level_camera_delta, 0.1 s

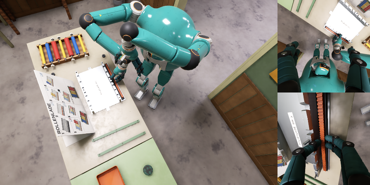R -95 1110 592, -33 93 -17, 83 37 42, 9, tips 0 -15 147, 12 12 147, -12 11 147. L -3 747 485, 0 100 0, -84 0 55, 126, tips 0 75 145, 12 -74 147, -12 -74 147. Base. Camera 1147, 6 91 41, 100 -7 0

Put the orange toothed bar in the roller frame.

R505488502500500500513t500492499i500509500m500509500 L500500500 B500500500
